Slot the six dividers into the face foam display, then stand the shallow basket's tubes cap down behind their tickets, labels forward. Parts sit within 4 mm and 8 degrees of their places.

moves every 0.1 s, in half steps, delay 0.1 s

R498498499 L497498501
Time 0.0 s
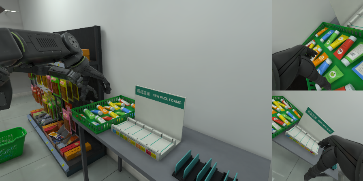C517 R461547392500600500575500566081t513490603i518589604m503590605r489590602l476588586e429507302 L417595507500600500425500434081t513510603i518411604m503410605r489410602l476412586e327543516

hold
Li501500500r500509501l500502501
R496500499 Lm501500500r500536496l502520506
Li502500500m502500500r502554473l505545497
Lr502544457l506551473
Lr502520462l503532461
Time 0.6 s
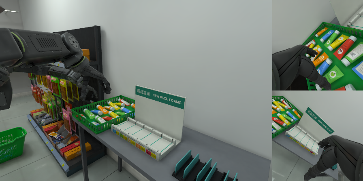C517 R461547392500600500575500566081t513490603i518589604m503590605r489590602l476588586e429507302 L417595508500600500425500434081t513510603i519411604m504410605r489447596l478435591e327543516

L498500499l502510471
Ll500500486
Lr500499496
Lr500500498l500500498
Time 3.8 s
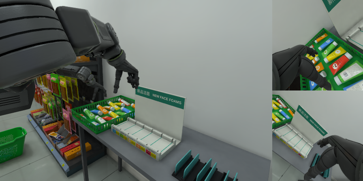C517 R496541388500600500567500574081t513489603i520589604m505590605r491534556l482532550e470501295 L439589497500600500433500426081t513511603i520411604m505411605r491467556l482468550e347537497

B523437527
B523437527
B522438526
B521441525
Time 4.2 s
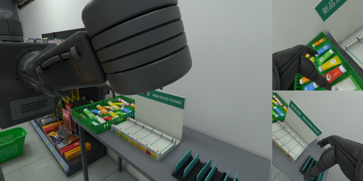C517 R522541387500600500561500579081t513489603i520589604m505590605r491534556l482532550e503501293 L456589492500600500439500421081t513511603i520411604m505411605r491467556l482468550e364537484

B520444524
B518449522
B516454519
B514460517
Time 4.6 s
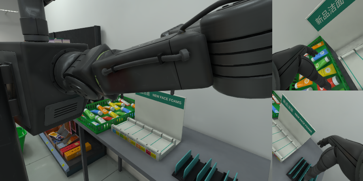C517 R544541388500600500555500583081t513489603i520589604m505590605r491534556l482532550e533501293 L471589488500600500445500416081t513511603i520411604m505411605r491467556l482468550e380537473

B511466514
B509474511
B506482508
B503490504
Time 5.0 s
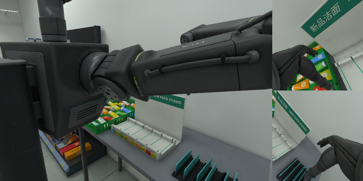C517 R557541389500600500551500586081t513489603i520589604m505590605r491534556l482532550e553501294 L481589486499600500449500414081t513511603i520411604m505411605r491467556l482468550e391537467

hold
hold
hold
hold
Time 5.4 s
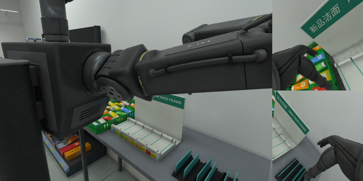C517 R557541390500600500551500586081t513489603i520589604m505590605r491534556l482532550e554501294 L480589486500600500449500414081t513511603i520411604m505411605r491467556l482468550e392537466

hold
hold
hold
hold
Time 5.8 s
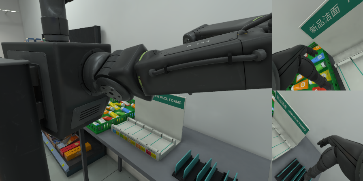C517 R557541390500600500551500586081t513489603i520589604m505590605r491534556l482532550e554501294 L481589486500600500449500414081t513511603i520411604m505411605r491467556l482468550e392537467

hold
hold
R492502502501500506500
R482504505504502515500
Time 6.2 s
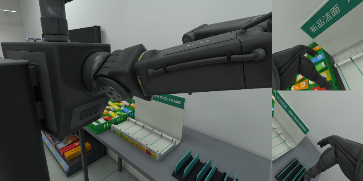C517 R557541390500600500551500586081t513489603i520589604m505590605r491534556l482532550e554501294 L481589486500600500449500414081t513511603i520411604m505411605r491467556l482468550e392537467

R468508512507504529500
R453508516512506542500
R438506523515508559500
R428498530517512573500
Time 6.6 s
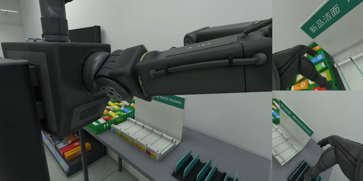C517 R551543392481598505553506585081t513489603i520589604m505590605r491534556l482532550e555502295 L481589486500600500449500414081t513511603i520411604m505411605r491467556l482468550e392537467

R420486537520516587500e512520511
R417472542521522600500e512522511
R422454548519530613500e514524512
R435434555518536625500e516530516
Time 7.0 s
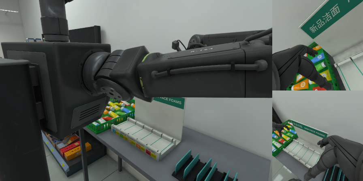C517 R536539399436574519553525581081t513489603i520589604m505590605r491534556l482532550e556506296 L481589486500600500449500414081t513511603i520411604m505411605r491467556l482468550e392537467

R459418562515544637500e516528516
R490410566510552646500e516534519
R529412571502558655500e516534519
R567424571495564662500
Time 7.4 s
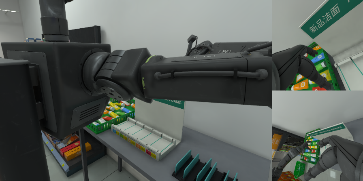C517 R529524411410505544538559571081t513489603i520589604m505590605r491534556l482532550e559510298 L481589486500600500449500414081t513511603i520411604m505411605r491467556l482468550e392537467

R602454571487568666500
R630492566477572669500
R644538556467572670500
R644588544457572670500
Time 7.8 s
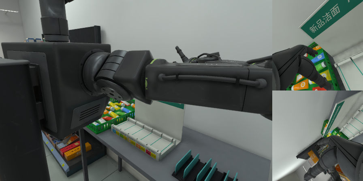C517 R548514424465443575490581557081t513489603i520589604m505590605r491534556l482532550e561516302 L481589486500600500449500414081t513511603i520411604m505411605r491467556l482468550e392537467

R629634531450570667500
R600670514444568665500
R562692495436564658500
R525702474431560649500
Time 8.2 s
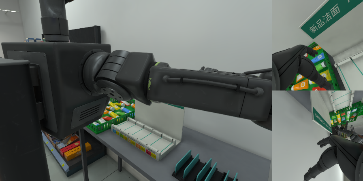C517 R573538430546476585437559551081t513489603i520589604m505590605r491534556l482532550e564523307 L481589486500600500449500414081t513511603i520411604m505411605r491467556l482468550e392537467

R494694452427554637500
R477672431426550621500e506514519
R466644416427544605500e505502511
R463610406429536592500e503496507
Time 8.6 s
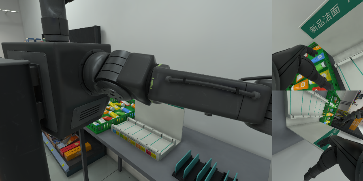C517 R574574421559555559421523557081t513489603i520589604m505590605r491534556l482532550e565527310 L481589486500600500449500414081t513511603i520411604m505411605r491467556l482468550e392537467

R457582404434530581500e502496504
R452554411441522571500e502496501
R452534422451516563500
R454516436460512555500
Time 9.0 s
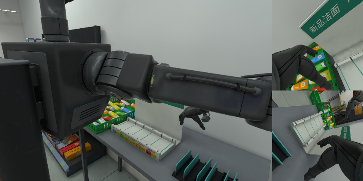C517 R566589404530593522424509564081t513489603i520589604m505590605r491534556l482532550e565526310 L481589486500600500449500414081t513511603i520411604m505411605r491467556l482468550e392537467

R459506450468508546500
R467498463478506536500
R478496475485504526500
R486496485
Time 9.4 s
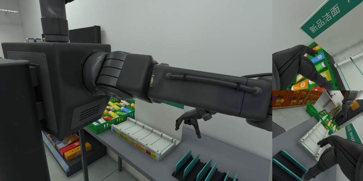C517 R559591395504600503426501567081t513489603i520589604m505590605r491534556l482532550e565526310 L481589486500600500449500414081t513511603i520411604m505411605r491467556l482468550e392537467

R493498493
R497498498499500502500
hold
hold
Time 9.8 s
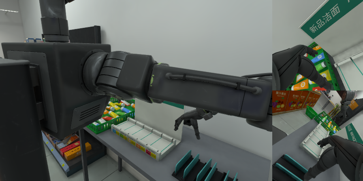C517 R558591393500600500426500567081t513489603i520589604m505590605r491534556l482532550e565526310 L481589486500600500449500414081t513511603i520411604m505411605r491467556l482468550e392537467

hold
hold
hold
R497498498
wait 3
R497510498t500505501i500492501m500495500 L484494506
R497526498t500510501i500487501m500489500 L470490516
R496552499t500512501i500487500m500488500 L451486525499500502500
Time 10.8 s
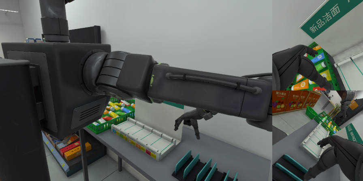C517 R558591393500600500426500567081t513491604i520587605m505589605r491534556l482532550e565526310 L480588486500600500449500414081t513511603i520411604m505411605r491467556l482468550e392537466

R496572499t500513500i500489500m500488500 L438484533
R496588499498500499500t500512500i500488500m500488500 L433482536
R498590499t500512500i500488500m500488500 L432480538501500503500
R498574499t500513500i500488500m500488500e505526525 L438482533
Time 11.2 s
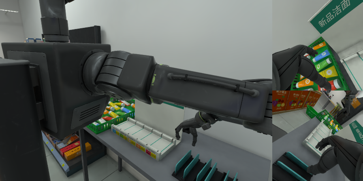C517 R557602393500600500426500567053t513506605i520570605m505573605r491534556l482532550e565529313 L471586491499600499449499414081t513511603i520411604m505411605r491467556l482468550e383534465

R498552499t500511500i500488500m500488500e504516519 L450486526499500504500
R498528499501502498500t500510500i500495500m500488500 L468490514499500502500
Rt500509500i500494500m500495500
Rt500503500m500495500 L494498501
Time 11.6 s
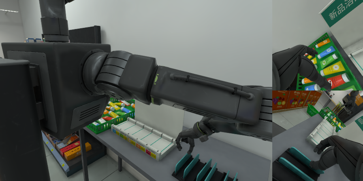C517 R557613393500600499426500568025t513520605i520556605m505558606r491534556l482532550e566533316 L462583496497600499449498414081t513511603i520411604m505411605r491467556l482468550e376532463

Rt500502500i500499500m500499500
Rt500507498i499496499m500494498r500500499l501500499
Rt500502500i500499500m500499500l501500500
Rt500505499i500497499m500497499l500500499
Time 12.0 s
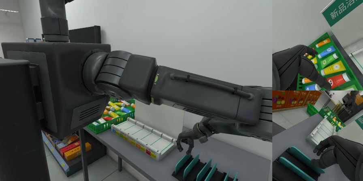C517 R557614393500600500427500568013t513527604i519552605m505552605r491534556l482532550e566533316 L462583497498600499449498414081t513511603i520411604m505411605r491467556l482468550e376532463

Rt500498501i501501501m500501501l500501500
Ri500501500 L497498498
hold
Rt500499500 L497498498
Rl500499500
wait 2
R499510502
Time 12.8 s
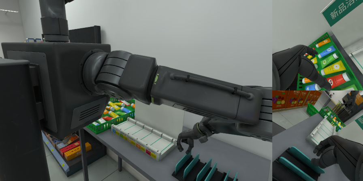C517 R557614393500600500427500568014t513526605i520552605m505552605r491534555l482533550e566533316 L462583497497600499449498414081t513511603i520411604m505411605r491467556l482468550e376532463

R501524503500502500500
R501538503
R501544503
R499542502
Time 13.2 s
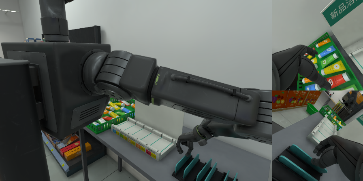C517 R558618394500600500427500569014t513526605i520552605m505552605r491534555l482532550e566535317 L462583497497600499449498414081t513511603i520411604m505411605r491467556l482468550e376532463

R497534501
R497522498
hold
hold
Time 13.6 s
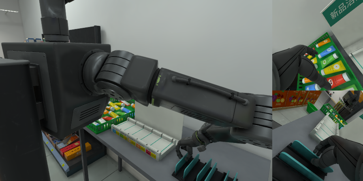C517 R558624394500600500427500569014t513526605i520552605m505552605r491534555l482532550e566538320 L462583497497600499449498414081t513511603i520411604m505411605r491467556l482468550e376532463

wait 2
Rt500505500i500496500m500495500
hold
Rt500505500i500496500m500494500
Rt500505500i500495500m500494500
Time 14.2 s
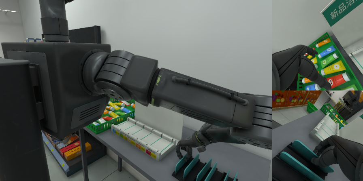C517 R558624394500600500427500569008t513529605i520550605m505549606r491534555l482532550e566539320 L462583497497600499449498414081t513511603i520411604m505411605r491467556l482468550e376532463

Rt500505500m500494500
Rt500502500i500495500m500499499
Rt500503499i500499500m500497499
Rt501508497i499498499m500496498r500500499l501501499
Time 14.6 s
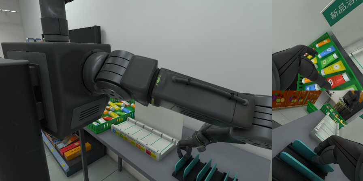C517 R558624394500600500427500569001t513531605i520545606m505545606r491534555l482532550e566538320 L462583497498600499449498414081t513511603i520411604m505411605r491467556l482468550e376532463

R498490499t501510496m500495497r500500497l501500498
R498472499t501510497i499496498m499494497l501500498
R500448500l500500498
R497424501r500500498l500500498
